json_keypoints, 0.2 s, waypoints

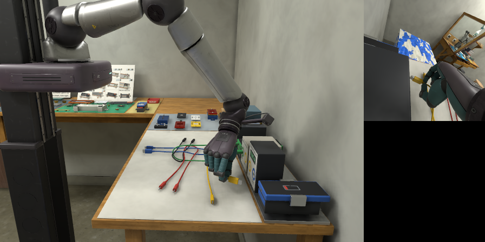R 532 -188 35, -3 -16 -99, -46 -87 16, 0, tips 18 38 106, 19 53 108, 7 45 63, -10 41 57, -22 41 51. Base. Camera 439 -809 377, -3 96 -27, 100 3 0
{"arm": {"points": [535.6, -168.0, 152.9, 536.6, -178.9, 33.0, 527.4, -196.4, 36.2], "thumb": [17.5, 37.6, 105.9], "index": [19.0, 52.5, 107.7], "middle": [6.6, 44.7, 62.8], "ring": [-10.3, 41.5, 56.6], "little": [-21.8, 41.4, 51.4]}, "base": [0.0, 0.0, 0.000]}

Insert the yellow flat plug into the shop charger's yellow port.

{"arm": {"points": [530.0, -168.9, 175.5, 538.0, -166.9, 55.4, 529.2, -184.9, 56.1], "thumb": [18.6, 45.9, 101.4], "index": [21.1, 43.7, 102.4], "middle": [6.6, 44.8, 62.7], "ring": [-10.5, 41.5, 56.6], "little": [-21.1, 40.5, 52.0]}}
